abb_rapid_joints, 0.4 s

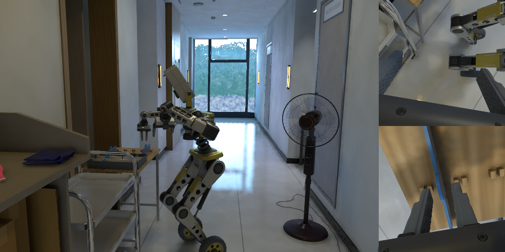R joints 98 122 -101 110 85 -87 -68, 190 -562 798, 1 0 -100, 83 -56 0, 26. L joints 74 73 -49 126 124 -89 -40, 309 190 974, -7 -54 -84, -99 14 -1, 99. Torso joints 291. Base. Camera 970 1934 1312, -43 -89 -15, -90 43 0
T_ROB_R: MoveAbsJ [98.2,121.9,-101.1,109.8,84.8,-87.4,-67.7], vmax, fine, tool0;
T_ROB_R: g_MoveTo 26.4;
T_ROB_L: MoveAbsJ [74.3,72.6,-48.8,125.6,124.0,-88.8,-39.8], vmax, fine, tool0;
T_ROB_L: g_MoveTo 99.0;
Set_torso [290.5];
Set_base [0.0,0.0,0.0];

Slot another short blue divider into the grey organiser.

T_ROB_R: MoveAbsJ [97.3,124.2,-100.3,108.7,84.9,-87.3,-71.2], vmax, fine, tool0;
T_ROB_L: MoveAbsJ [74.3,72.6,-48.8,125.6,123.9,-88.8,-39.8], vmax, fine, tool0;
